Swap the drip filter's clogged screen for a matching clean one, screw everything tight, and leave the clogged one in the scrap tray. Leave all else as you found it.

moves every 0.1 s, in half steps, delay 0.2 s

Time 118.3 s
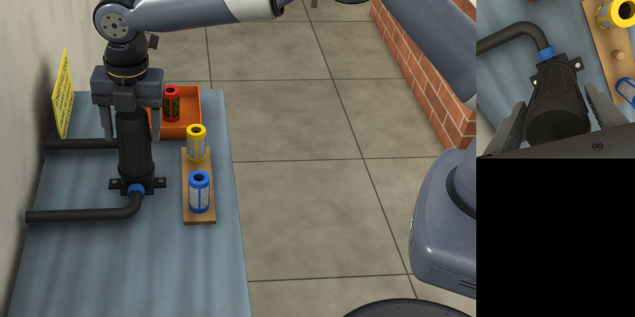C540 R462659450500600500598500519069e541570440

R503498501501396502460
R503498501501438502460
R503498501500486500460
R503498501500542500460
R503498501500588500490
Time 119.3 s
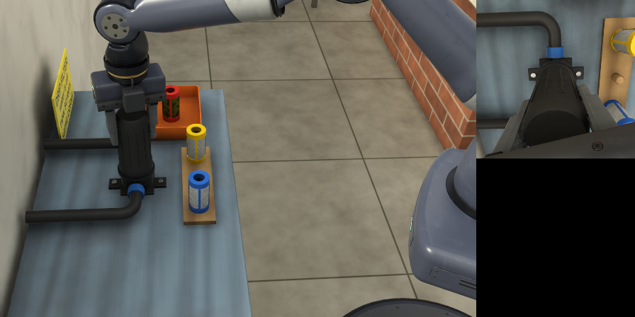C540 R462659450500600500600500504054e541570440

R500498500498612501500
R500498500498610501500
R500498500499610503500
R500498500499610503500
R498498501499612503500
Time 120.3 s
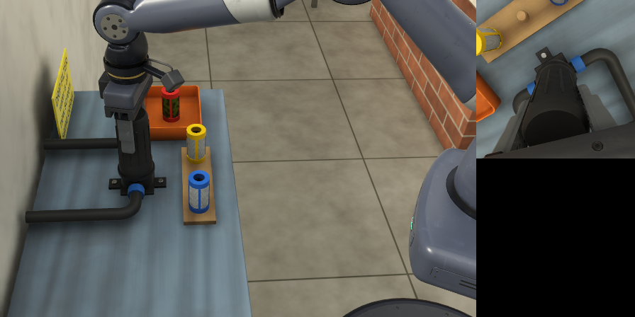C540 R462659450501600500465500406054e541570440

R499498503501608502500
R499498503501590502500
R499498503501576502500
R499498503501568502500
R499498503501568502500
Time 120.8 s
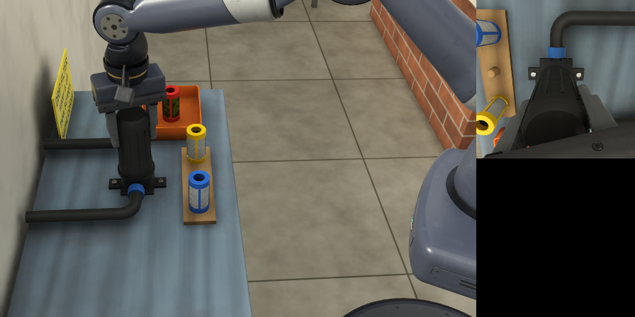C540 R462659450501600499403501474054e541571440

R501498502501570502500
R500498500501568502500
R499498498501546502500
hold
hold
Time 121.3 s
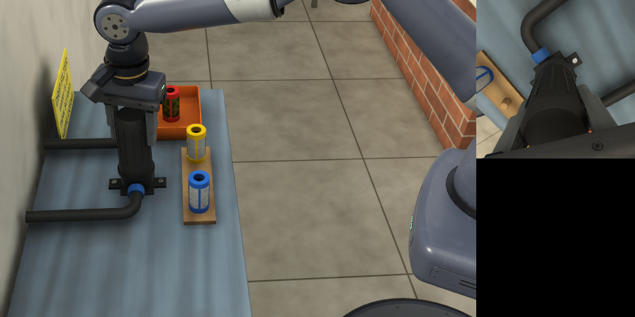C540 R462659450501600500404501527055e541570440

hold
R500498500499510503526
R500494500499510503540
R500474500498508501540
R503448501500506500540
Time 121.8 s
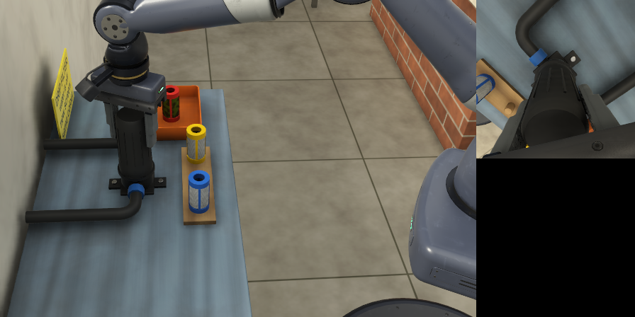C540 R462659450500600500406500533070e541570440

R505424502501502502535
R509412500
R528418498
R550430495
R571442492
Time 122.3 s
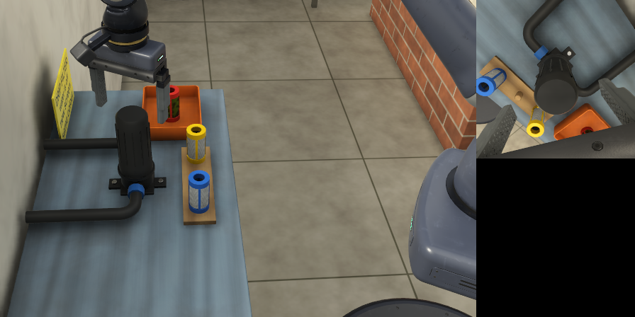C540 R464640450500600500406500534110e547562440

R577458492
R567470494
R549480496
R526488499
hold
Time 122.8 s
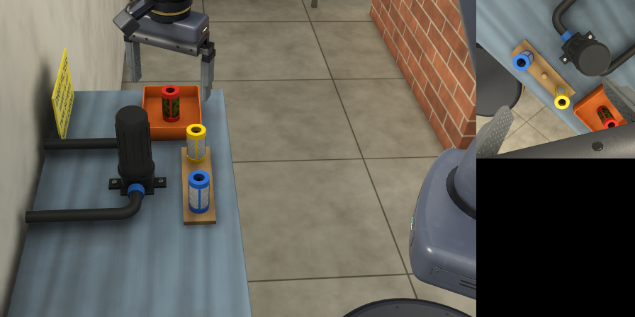C540 R481630448499600500406499534110e562548438

R503500501
hold
hold
hold
hold
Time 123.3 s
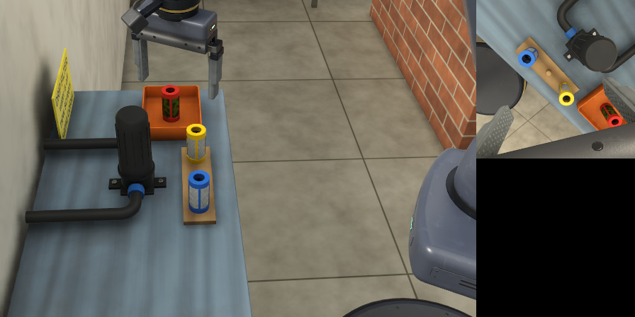C540 R482629448500600500406500534110e563547438

hold
hold
hold
hold
hold
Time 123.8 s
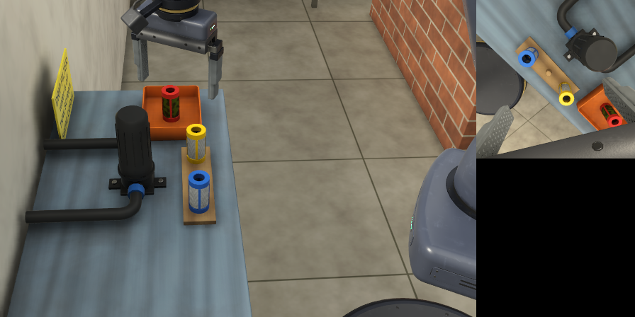C540 R482629448500600500406500534110e563547438

done
